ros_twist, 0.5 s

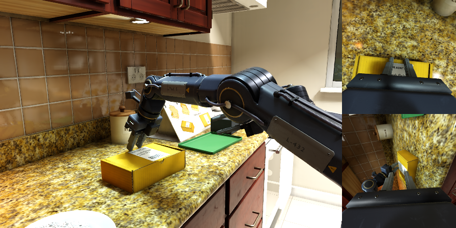R 510 -108 154, 92 16 -37, -38 4 -93, 30. L 760 -2 82, 50 -6 -86, -12 -99 0, 30. Base. Camera 206 634 341, 53 -83 -19, -84 -54 -2

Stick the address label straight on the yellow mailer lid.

right_twist: {linear: {x: -0.001, y: 0.000, z: 0.001}, angular: {x: 0.00, y: 0.00, z: 0.00}}
right_gripper: {position: 0.030}
left_twist: {linear: {x: -0.073, y: 0.008, z: -0.011}, angular: {x: 0.00, y: 0.00, z: 0.00}}
left_gripper: {position: 0.030}
cmd_vel: {linear: {x: 0.000, y: 0.000}, angular: {z: 0.000}}
